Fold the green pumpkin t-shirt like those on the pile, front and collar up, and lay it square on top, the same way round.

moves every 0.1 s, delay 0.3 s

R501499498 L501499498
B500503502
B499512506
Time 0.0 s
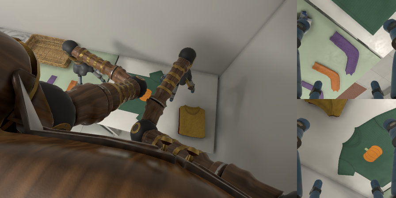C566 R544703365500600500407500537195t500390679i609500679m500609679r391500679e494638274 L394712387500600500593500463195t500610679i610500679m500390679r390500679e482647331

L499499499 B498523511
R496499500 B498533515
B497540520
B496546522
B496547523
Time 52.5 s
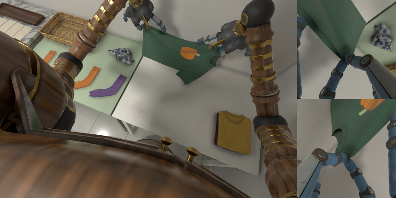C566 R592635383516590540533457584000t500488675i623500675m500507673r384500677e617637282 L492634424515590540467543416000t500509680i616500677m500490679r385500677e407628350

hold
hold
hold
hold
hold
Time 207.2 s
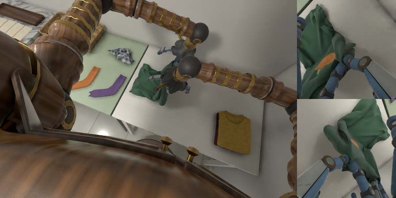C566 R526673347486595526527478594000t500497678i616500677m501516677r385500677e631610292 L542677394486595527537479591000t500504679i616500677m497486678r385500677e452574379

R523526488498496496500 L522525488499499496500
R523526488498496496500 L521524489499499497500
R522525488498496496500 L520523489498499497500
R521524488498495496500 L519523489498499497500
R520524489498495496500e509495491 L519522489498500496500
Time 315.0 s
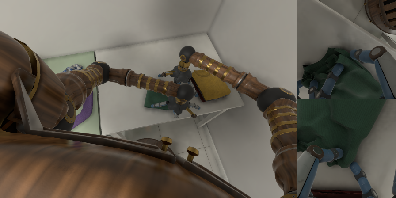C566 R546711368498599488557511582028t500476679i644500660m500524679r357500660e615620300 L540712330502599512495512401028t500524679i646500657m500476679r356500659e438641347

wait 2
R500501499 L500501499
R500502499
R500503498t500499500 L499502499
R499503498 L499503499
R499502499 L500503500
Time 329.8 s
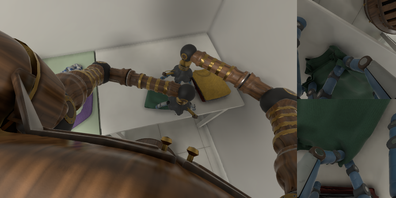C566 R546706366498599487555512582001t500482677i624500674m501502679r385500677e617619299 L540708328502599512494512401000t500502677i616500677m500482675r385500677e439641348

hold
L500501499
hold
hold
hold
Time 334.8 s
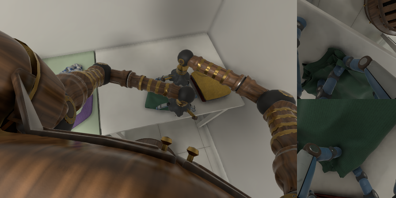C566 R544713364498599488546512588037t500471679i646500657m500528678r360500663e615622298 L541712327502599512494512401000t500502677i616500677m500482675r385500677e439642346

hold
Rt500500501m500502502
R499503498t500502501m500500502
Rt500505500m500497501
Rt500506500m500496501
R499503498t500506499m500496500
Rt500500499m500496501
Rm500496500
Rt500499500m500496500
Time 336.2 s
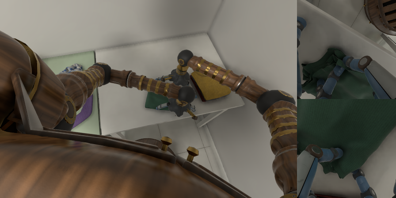C566 R543713364498599488546512588023t500475678i646500657m500517678r360500663e615622298 L541712327502599512494512401000t500502677i616500677m500482675r385500677e439642347

hold
Rm500495500
Rm500495500
Rm500495501
Rm500494501
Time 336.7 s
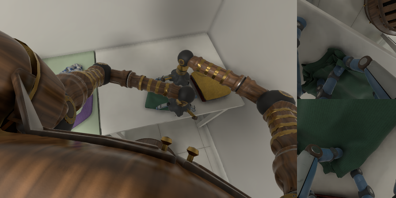C566 R544713364498599488546512588017t500475678i646500657m500511679r360500663e615622298 L541712327502599512494512401000t500502677i616500677m500482675r385500677e439642347

Rt500501500m500494500
Rt500510496i497500503m500487491r496500496
Rt500519490i493500506m500475480r499500499
Rt500525486i493500506m499468472r503500503
R500502499t500522487i492500506m499469475r505500504
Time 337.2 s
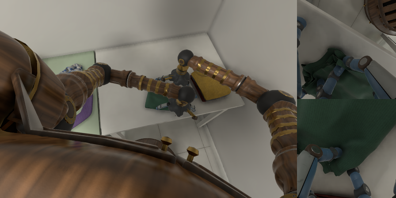C566 R544713364498599488546511588010t500474679i646500658m500504680r360500663e615622298 L541712327502599512494512401000t500502677i616500677m500482675r385500677e439642347

Ri492500506r505500504
R500502499i492500506r506500504
R499503498i492500505
Ri492500505r502500501
Ri492500505
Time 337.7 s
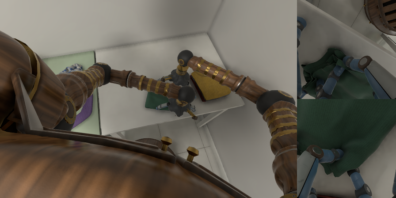C566 R543713363498599487546512588004t500478677i635500667m501502677r367500668e615622298 L541712327502599512494512401000t500502677i616500677m500482675r385500677e439642347

R499502498i492500504r497500498
hold
R499503497i496500502
Ri495500502
hold
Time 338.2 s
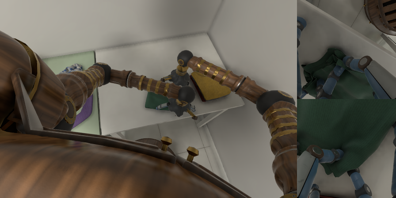C566 R543713363498599488546512588004t500478677i622500674m501502677r375500674e615622298 L541712327502599512494512401000t500502677i616500677m500482675r385500677e439642347

hold
Ri498500501
hold
hold
hold
R499504498
hold
R499503498
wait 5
R499498498500500499500 L500496500501499501500
R499493498500500498500 L499493500
R498490499 L499491499
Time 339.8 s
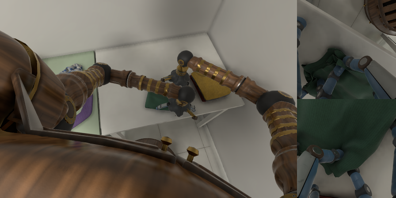C566 R543713363498599488546512588004t500478677i616500677m501502677r374500673e615622298 L541712327502599512494512401000t500502677i616500677m500482675r385500677e439642347

R498487500 L498490499
R498486500 L498489499
R497486500 L497488500e501494505
R497485501 L497486499
R496485501 L496485499
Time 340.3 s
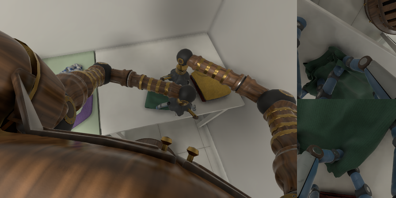C566 R542710363500599488547511588004t500478677i616500677m501502677r374500673e615621299 L540708327501599513495513401000t500502677i616500677m500482675r385500677e440642347

R495484501e499491507 L495484500
R494481501 L494482500
R494479502 L493480500e497492507
R493480501500501500500 L492480500500501501500e499486513
R496488500 L495488500e500488511
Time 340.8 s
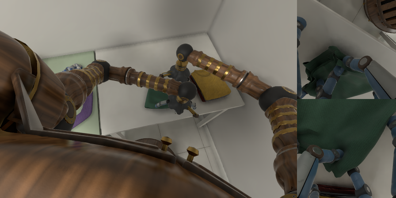C566 R541702363500599488547511588004t500478677i616500677m501502677r374500673e616618301 L538701327501599513495513401000t500502677i616500677m500482675r385500677e439639349

R499496500 L499496499
R500499500
hold
hold
hold
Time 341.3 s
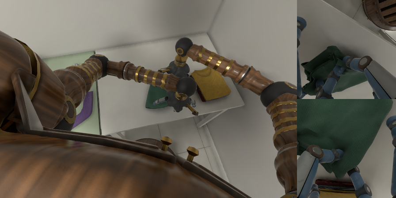C566 R538695364500599488547511587003t500478677i616500677m501502677r374500673e616615303 L536694328501599513494513401000t500502677i616500677m500482675r385500677e438635353

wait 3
R492486502500500499500 L491489501500501498500e490482514
R485474505500501498500 L482478503499501497500e479473520
R482471506500502497500 L478474505499502497500e473478513
R482474505500502497500 L480475505499502497500e473486506
R485474506500502496500 L483475506499502497500e474488504
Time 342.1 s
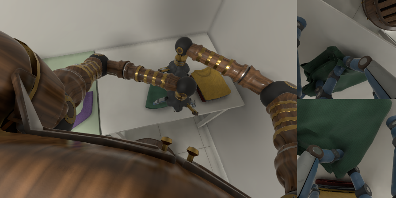C566 R537692365500599488547511587003t500478677i615500677m501502677r374500673e614614305 L534692328502599513494513401000t500502677i616500677m500482675r385500677e436632355

R487475506500502496500 L485475506499502497500e475489503
R490475507499502497500 L487476507500502497500e477488503
R492477507499503497500 L488477507500502497500
R494477508500503497500 L490478508500503497500
R495477508500503497500e487484513 L491478509499503497500
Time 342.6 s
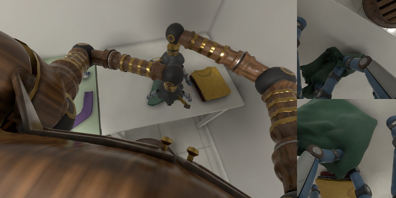C566 R529678369506599488551508586003t500478677i615500677m501502677r374500673e607606314 L525678331509599511491512401000t500502677i616500677m500482675r385500677e423624359

R496477510500503496500e488474515 L492478509499503497500
R496478510499503496500e488469516 L492478510500503497500
R497479509499504497500e488473514 L492479510500504497500
R499479508500504497500e491474511 L493480509499504497500
R501480507500504497500e491474510 L494481508499504497500
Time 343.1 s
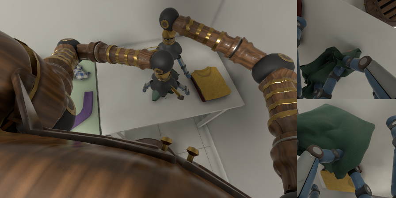C566 R526666374511598486556505583003t500479677i615500677m501502677r374500673e601596321 L519666337516598509486512402000t500502677i616500677m500482675r385500677e411617359

R502482506499505497500e491478508 L494483507499505497500
R505483505499507497500e494479506 L497483507499506497500
R509484503500507498500e499475505 L500484507500507498500
R515484504500508498500e503480502 L504485507500509498500
R521484504500510498500e507488499 L508485508500510498500
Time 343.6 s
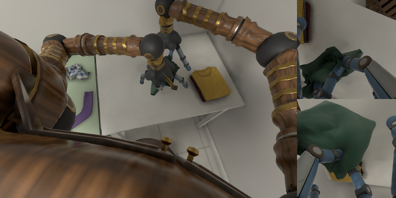C566 R525656378516597484562503578003t500479677i615500677m502502677r374500673e596582326 L516656341522597507480512403000t500502677i616500677m500482675r385500677e401612358

R525486504501510498500e510487498 L511486510500510498500
R528487504501511498500e511479498 L514487510500510497500
R529488503500511498500e511482497 L516489509500511497500
R529489502500511498500e514490494 L516490509501511498500
R530492500500511498500e514495494 L517493509501510498500
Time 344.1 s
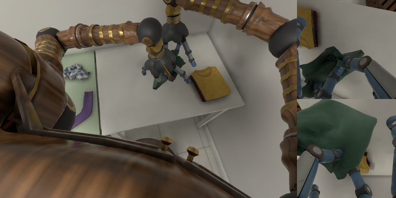C566 R534647381518596480575500566003t500479677i615500677m502502677r374500673e600571326 L518647347528596502463512408000t500502677i616500677m500482675r385500677e400606360

R530494499500510498500 L518494508500510498500e514505504
R532495498500510498500 L521495505500510498500e518507504
R535496495501510498500 L524496503501510498500
R538497492501510498500 L526497501501510498500
R540496490500510498500 L529496500501510498500
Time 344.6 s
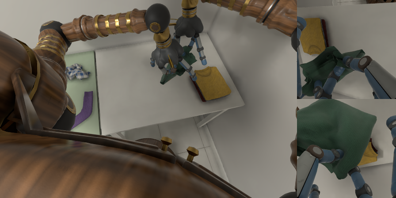C566 R549643383517596477587497549003t500479677i615500677m503501677r374500673e609565323 L527643352531595496446514417000t500502677i616500677m499482675r385500677e406603364

R541497488500510499500 L531497499501510498500
R541497487500510499500e526498481 L532497498500510498500
R541498486500510498500e523491483 L532497497500509498500
R540498487500509498500e521482483 L531498496501509498500e529493509
R537498487500509499500e519486483 L530499495501508498500e529495507
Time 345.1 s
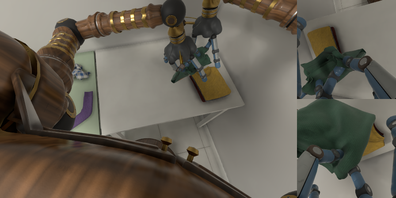C566 R570641379515596474595494532003t500479677i615500677m504501677r374500673e623565314 L542641354533594491431517429000t500502677i616500677m499482675r385500677e419603369

R535496487500508499500e518492483 L528498496501508498500
R533500486500508499500e518500482 L527500495500508498500
R533500486500507498500e517501482 L527499495500507498500
R533500484499507498500m496470476e516501482 L528500494500506498500
R533501483499507498500e516501481 L528501492500507499500
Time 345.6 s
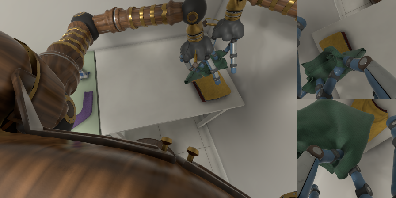C566 R591640372513595472598491515003t500479677i615500677m504501677r374500673e636558303 L558640352533593485421519442000t500502677i616500677m499482675r385500677e435599373

R532501484500507499500e515502482 L527502491500507499500
R530502484500507499500e513500483 L527502492501506498500
R527502484500506498500 L524502492501505498500
R524501486500504498500 L521501492500505498500
R518500489499504499500 L516501493500504498500
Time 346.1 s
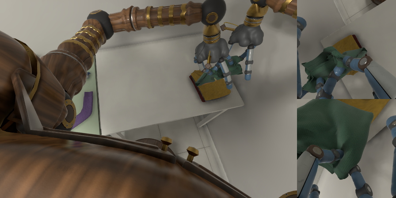C566 R609642364511595471599489501003t500479677i615500677m505501677r374500673e646558291 L574642349532592480414520453000t500502677i616500677m499482675r385500677e450598374

R514502490499503500500 L512502495500502499500
R510501493500502500500 L509501496500501499500e511497498
R508501495 L507501497500501500500
R505501496500501499500 L505501496
R504501496 L503502497500501499500
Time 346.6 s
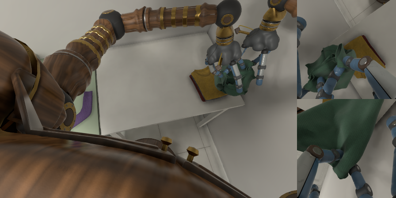C566 R620642358510595469599487493003t500479677i615500677m505501677r374500673e651557283 L584642346533592477411522460000t500502677i616500677m499482675r385500677e460598373

R503500497 L502501498
R501500498 L501500499
L500500499
hold
hold
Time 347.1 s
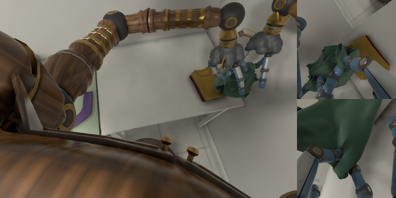C566 R625644356510595469599487491003t500479677i615500677m505501677r374500673e653558280 L589644344533592477410522462000t500502677i616500677m499482675r385500677e463598373

hold
hold
L498499499
R498498499 L497498499
hold
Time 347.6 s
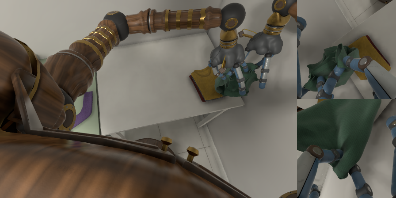C566 R625644355510595469599487491003t500479677i615500677m505501677r374500673e653558280 L589644344533592477410523462000t500502677i616500677m499482675r385500677e464598373

L497499500
hold
hold
hold
L499499499
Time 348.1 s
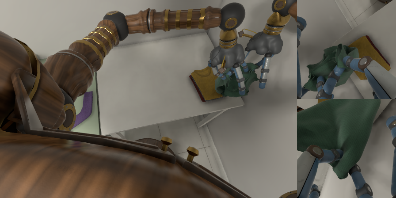C566 R625644355510595469599487491003t500479677i615500677m505501677r374500673e653558280 L589644344533592477410523462000t500502677i616500677m499482675r385500677e463598373

hold
hold
hold
hold
hold
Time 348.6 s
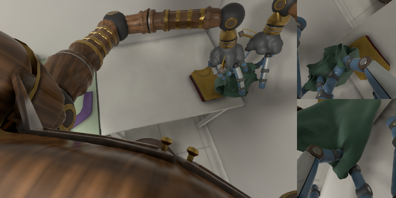C566 R625644355510595469599487491003t500479677i615500677m505501677r374500673e653558280 L589644344533592477410523462000t500502677i616500677m499482675r385500677e463598373

R489497502501499501500 L491497499501498501500
R480495505501497502500 L484495498502496502500
R477494506501495501500 L481494497502496502500
R477494506501494501500e492497512 L481495497501495502500
R478495505501494502500 L481496498501495502500
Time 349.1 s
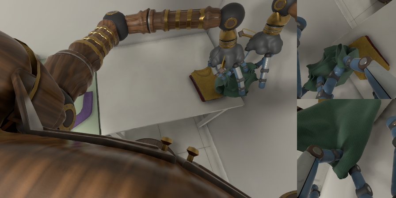C566 R623644356509595469599488492003t500479677i615500677m505501677r374500673e653558281 L587644344532592478411522461000t500502677i616500677m499482675r385500677e462598373

R479496505501495502500 L482496498501495502500e488497502
R479497506501495502500 L482496498500495502500e488497501
R478497506501495502500 L482497499500495502500e487498501
R478497506501494502500 L482498499500495502500
R478497507501494502500 L482498499501494502500
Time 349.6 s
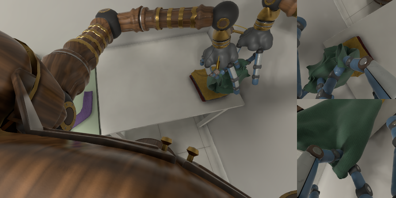C566 R613641359509595472600490501003t500479677i615500677m505501677r374500673e650556285 L579641344532593483414521454000t500502677i616500677m499482675r385500677e456596374

R478498507500495502500 L482499499500494502500
R479499506500495502500 L482499499500495503500
R478499506501494502500 L482499500500495503500
R478499506501494502500 L483499500500495502500
R478499507500494502500 L483500500500494502500
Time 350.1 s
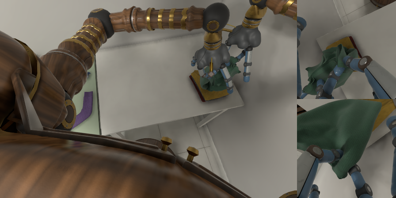C566 R601641363509596474599494512003t500479677i615500677m504501677r374500673e646558292 L569641344530595487419518444000t500502677i616500677m499482675r385500677e449597375

R478499507500495502500e487501515 L483500500500494502500e488498501
R478499507501495502500 L483499500500495502500
R479499507501494501500 L483499500500495502500
R478500507500494502500 L484499500500494502500
R479500507500494502500 L484500501500494502500
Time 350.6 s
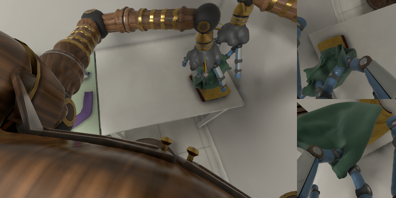C566 R591641367508596475598498522003t500478677i615500677m504501677r373500673e640560298 L561641344528596490424515437000t500502677i616500677m499482675r385500677e442597375

R479500507500494502500 L484500502500494503500
R480499507500495502500e486502514 L485500501500495502500
R487499504500497501500 L491500500500497501500
L496500499
hold
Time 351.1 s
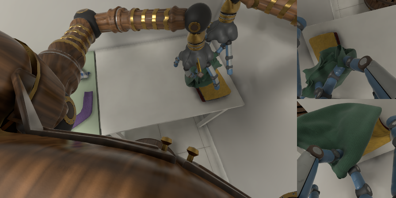C566 R578641372507597476594501534003t500478677i615500677m504501677r373500673e634561305 L551641345525597493432512428000t500502677i616500677m500482675r385500677e436597374

hold
R500499499
hold
L500499499
R500499499
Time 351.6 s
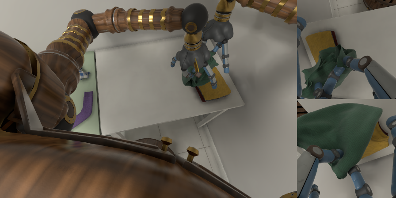C566 R575641373507597476593502536003t500478677i615500677m504501677r373500673e632561307 L549641346524597494434512426000t500502677i616500677m500482675r385500677e434597374

hold
hold
hold
hold
B502499504
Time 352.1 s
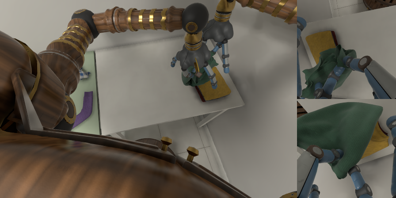C566 R575641373507597476593502536003t500478677i615500677m504501677r373500673e632561307 L549641346524597494434512426000t500502677i616500677m500482675r385500677e434597374

B507494517
B514489535
B520484550
B524482558
B525481561
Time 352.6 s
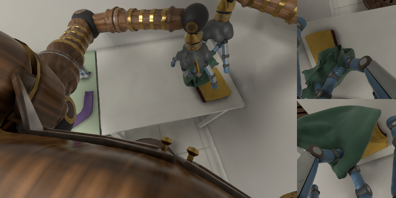C566 R575641374507597476593502536003t500478677i615500677m503501677r373500673e632561307 L549641346524597494434512426000t500502677i616500677m500482675r385500677e435597375

B522483556
B517487544
B511492528
hold
hold
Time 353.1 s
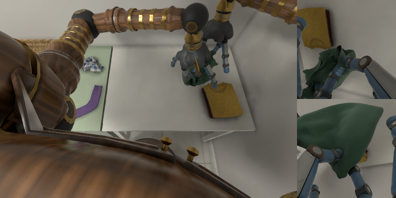C566 R575642373507597476593502536003t500478677i615500677m503501677r373500673e631561306 L549642345524597493434511426000t500502677i616500677m500482675r385500677e433597373

R500499498 L500499498
hold
hold
hold
hold
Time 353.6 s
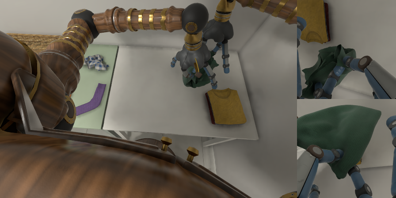C566 R575641373507597476593502536003t500479677i615500677m503501677r373500673e632561306 L549641345524597494434512426000t500502677i616500677m500482675r385500677e434597374

hold
hold
hold
hold
hold
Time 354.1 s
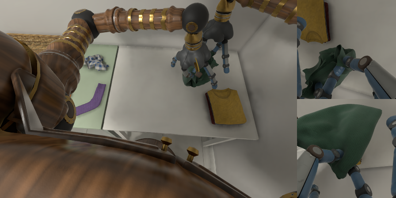C566 R575641373507597476593502536003t500479677i615500677m503501677r373500673e632561306 L549641345524597494434512426000t500502677i616500677m500482675r385500677e434597374

hold
hold
hold
hold
hold
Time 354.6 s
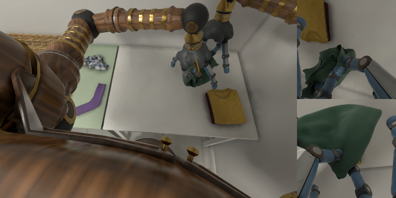C566 R575641373507597476593502536003t500479677i615500677m503501677r373500673e632561307 L549641346524597494434512426000t500502677i616500677m500482675r385500677e434597374

hold
hold
hold
hold
R500502502501494500500 L505503498501494500500
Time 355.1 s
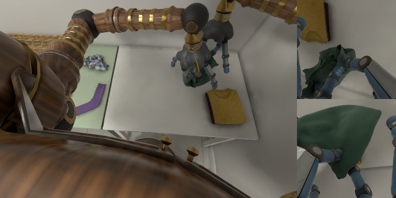C566 R575641373507597476593502536003t500479677i615500677m503501677r373500673e632561307 L549641346524597494434512426000t500502677i616500677m500482675r385500677e434597374

R499505505501488501500 L510506496501488501500
R499507506501487501500 L512507495501487502500
R498508506502488501500 L511508496501488501500
R497509505502489501500 L510509496501489501500
R495510504501489501500 L508510497501489501500
R495510505501489501500 L507510498501489501500
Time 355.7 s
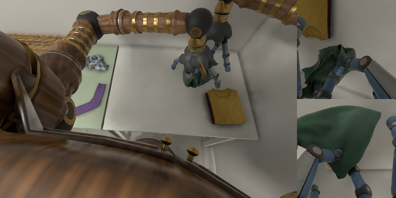C566 R575643375509597477589503546003t500479677i615500677m502501677r373500673e631562308 L552643345524597497442512419000t500502677i616500677m500482675r385500677e439599374

R495511505501490501500e493505506 L506511498501490501500e509504499
R494511504501491501500e493504505 L506512498501491500500
R494512503501491500500 L505512498501491500500
R492513503501491500500 L503513499500491500500
R490515503500491500500 L502516499500491500500
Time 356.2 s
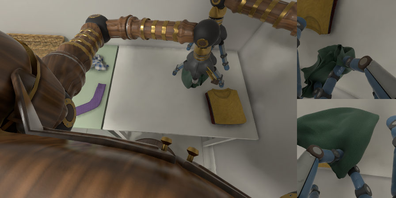C566 R573650379511598482576504565003t500479677i615500677m501501677r373500673e628565310 L557650344521598504462511408000t500502677i616500677m500482675r385500677e446602373

R489516504500491500500 L500517500501491500500
R487518504500492500500 L497517500501492500500
R485518503501493500500 L494517500500493499500
R485516502501494500500e487507509 L492517500500494499500
R484516501501495500500 L490516500500496500500e490510498
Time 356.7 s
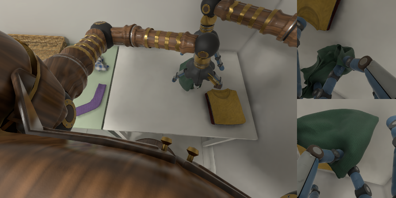C566 R569659382514598484563504577003t500479677i615500677m501501677r373500673e624571313 L559660345519598508478512403000t500502677i616500677m500482675r385500677e448608370

R482515501501496500500 L488516499500497500500e488506498
R480514501 L484514499500497500500e483507495
R478515500500498500500 L480515499500498500500e479510494
R476514500500498500500 L478514500500498500500e477509494
R475514501501498500500 L477514500500498500500e476508493
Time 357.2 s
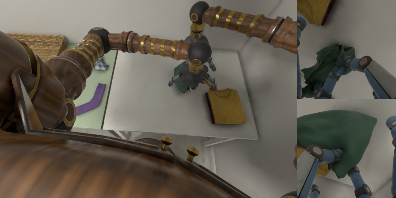C566 R562667383516598486555504583003t500479677i615500677m500501677r373500673e617574317 L556667345519598509488512401000t500502677i616500677m500482675r385500677e443613368

R474513501501498500500 L477514500e475506492
R474514500500498500500 L477514500500499501500e475506492
R475513500 L477514500500498501500e476505493
R477513500501499501500 L478514500
R477513500501498501500 L478514500500499500500
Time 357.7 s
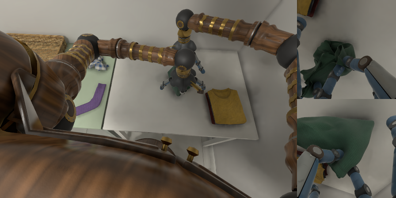C566 R549675384516598486552503585003t500479677i615500677m500501677r373500673e607579322 L545675346519598510492512401000t500502677i616500677m500482675r385500677e430617364

R477514501 L478514500500499501500
R475514501 L478514500500499501500
R475514500501499501500 L478514500500499501500e477500492
R476513500501498501500 L477513500500498501500e477499492
R477512500 L477512500e477499491
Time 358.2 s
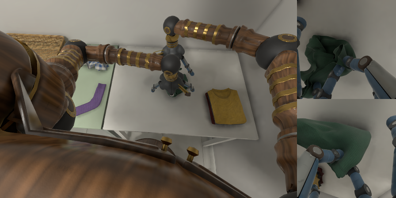C566 R536683385516598486550504587003t500479677i615500677m500501677r373500673e596585326 L532683346518598511494512401000t500502677i616500677m500482675r385500677e416620359

R477512500 L478513500e478499491
R478511500501499501500 L479512500e479498492
R479511500 L480511500500499501500e481497492
R481510500 L480510500
R482509500501500501500 L481509500500500501500
